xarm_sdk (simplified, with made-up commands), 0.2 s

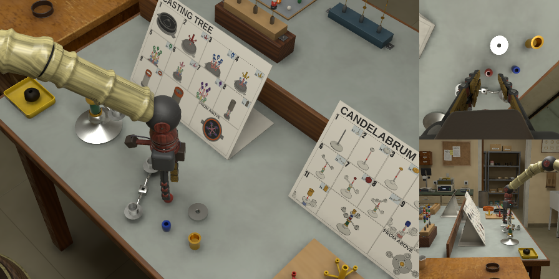R 641 -408 75, 0 1 -100, -66 -75 -1, 46. Camera 201 -1184 1382, 37 50 -78, 81 -58 1
arm.set_servo_cartesian([641.4, -407.6, 75.1, -179.6, 0.2, -41.2])
arm.set_gripper_position(294)

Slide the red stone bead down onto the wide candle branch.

arm.set_servo_cartesian([640.8, -406.1, 70.7, -179.6, 0.2, -40.6])
